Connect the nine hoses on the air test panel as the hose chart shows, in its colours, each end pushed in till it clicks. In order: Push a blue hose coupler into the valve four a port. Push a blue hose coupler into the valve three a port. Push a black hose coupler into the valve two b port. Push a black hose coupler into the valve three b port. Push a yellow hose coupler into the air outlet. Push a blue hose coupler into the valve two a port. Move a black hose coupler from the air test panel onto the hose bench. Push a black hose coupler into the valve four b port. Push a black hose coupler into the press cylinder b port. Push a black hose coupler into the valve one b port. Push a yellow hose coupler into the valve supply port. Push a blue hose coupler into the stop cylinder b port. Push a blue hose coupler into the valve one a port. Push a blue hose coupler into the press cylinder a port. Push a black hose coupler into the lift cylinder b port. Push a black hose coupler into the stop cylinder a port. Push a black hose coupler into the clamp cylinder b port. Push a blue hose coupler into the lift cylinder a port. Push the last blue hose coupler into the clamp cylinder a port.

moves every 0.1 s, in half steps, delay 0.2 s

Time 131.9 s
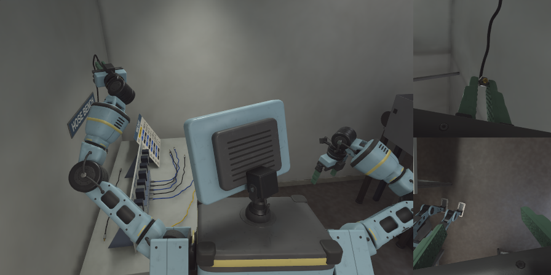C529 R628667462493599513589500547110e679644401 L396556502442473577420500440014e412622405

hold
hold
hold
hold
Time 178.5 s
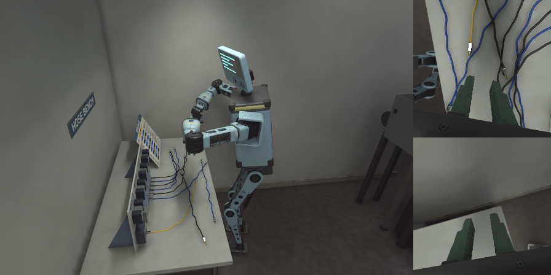C529 R483743734496587550600500508025e529660761 L479725597497599485401500517025e488662529

B500508503
B500511504
B499514506
B499517508
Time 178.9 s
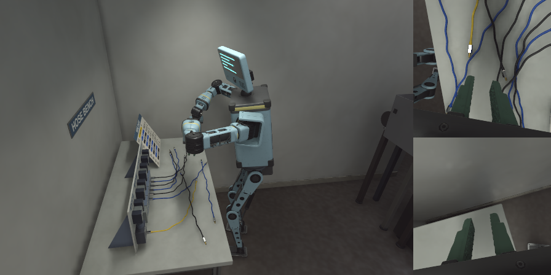C529 R482743732496587550600500509025e527660757 L479725595497599485401500516025e488662526

L500500500 B499520509
B499523509
B499526510
B498528512
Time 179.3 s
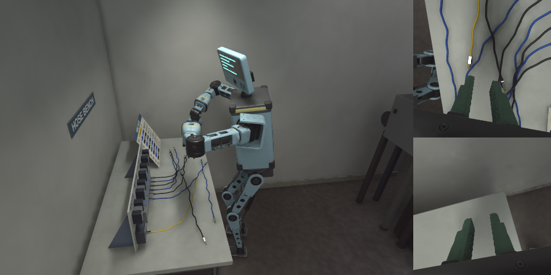C529 R479743722495587550599500511025e523660748 L479725585498599485401500514025e490662515

B498529513
B498532514
B498534514
B498535515
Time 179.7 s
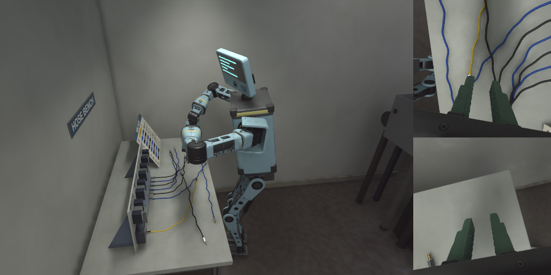C529 R475743706493587549599500515025e518660733 L480725569498599485401500511025e493662499

B498537516
B498538517
B498538516
B498539516
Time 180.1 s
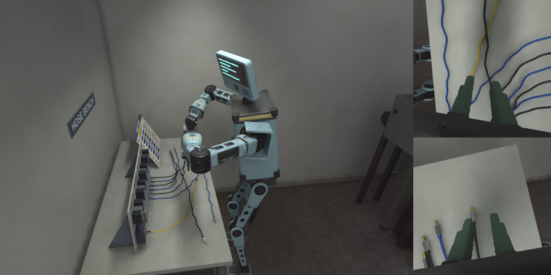C529 R469743683490587549598500520025e512660714 L482725546499599485400500505025e498662480

B498540517
B498540517
B497539517
B497539517
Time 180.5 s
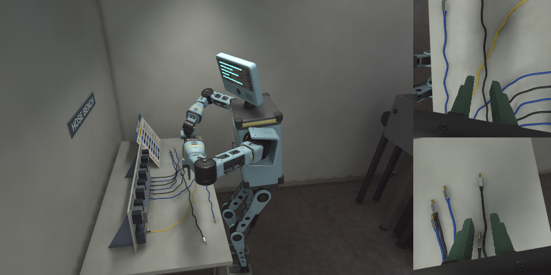C529 R466743663488587549597500524025e506660694 L485725527500599485400500501025e505662459

B498538516
B498536515
B498536515
B498534515
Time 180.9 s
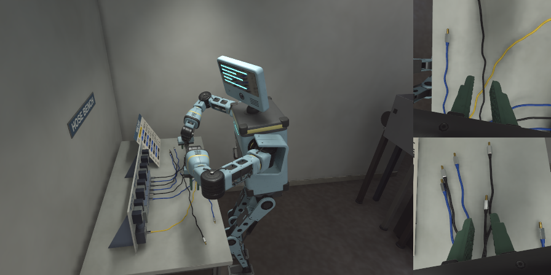C529 R463743641486587548596500529025e502660674 L489725506500599485400500496025e512662439

B498533515
B498530513
B499528512
B499526511
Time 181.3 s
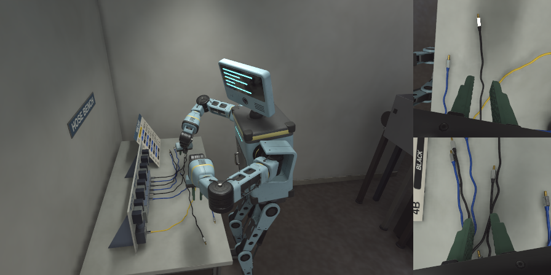C529 R461743621483587547594500534025e499660657 L493725488501599485400500491025e519662423

B499524510
B499520509
B499518508
B499515506
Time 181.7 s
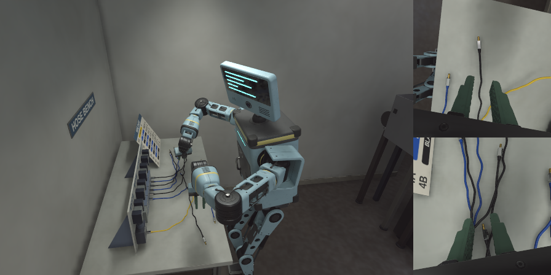C529 R461743607482587547593500536025e497660644 L497725474502599485401500488025e525662411

B499512505
B500509504
B500505502
hold
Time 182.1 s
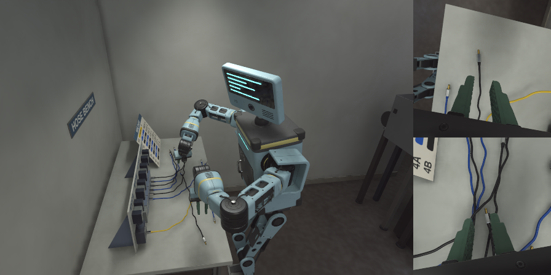C529 R461743599481587546592500538025e496660637 L499725467502599485401500486025e528662404

hold
R499512503
R498526501
R500544500
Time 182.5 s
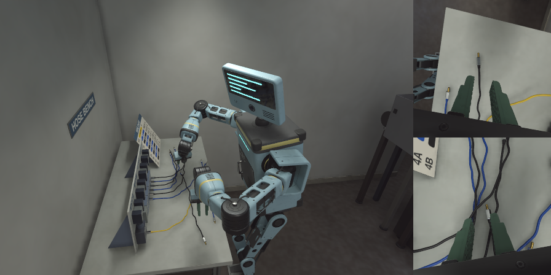C529 R461743598481587546592500538025e496661637 L499725467502599485401500486025e528662404

R499552503
R499546503
R498528501
R500514500
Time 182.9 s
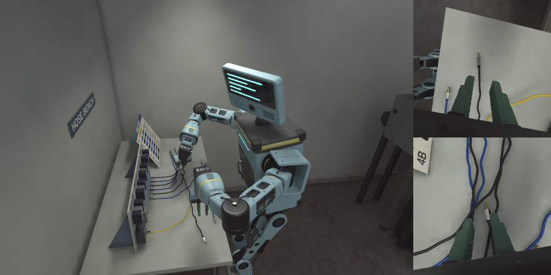C529 R461753598481587546592499538025e495666635 L499725466502599485401500486025e528662404

hold
hold
hold
R500506504498502501495
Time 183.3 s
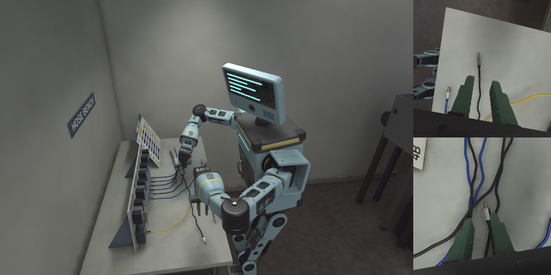C529 R461755598481587546592500538025e495667635 L499725466502599485401500486025e528662404

R501516506497502499500
R501528513495502498500
R500538515495502498500
R500540515495500498500
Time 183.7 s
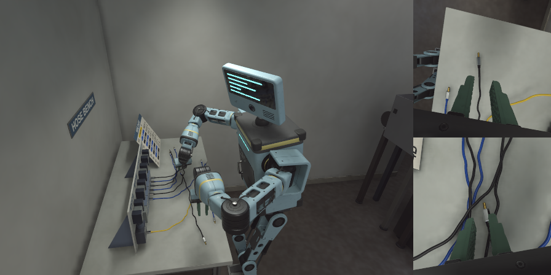C529 R461759600482588544593500537020e496668636 L499725466502599485401500486025e528662404

R499536512496500500500
R501530506
R501524502
R497516499
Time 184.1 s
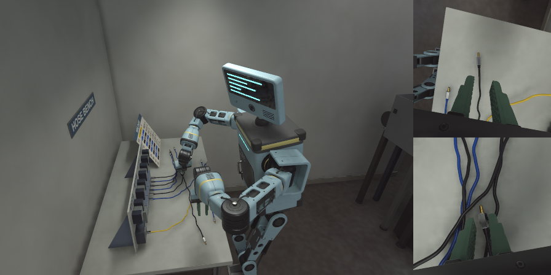C529 R461766602483589542593500537020e496672636 L499725466502599485401500486025e528662404

R492508497
R486502493
R486502493499500498500
R489504496
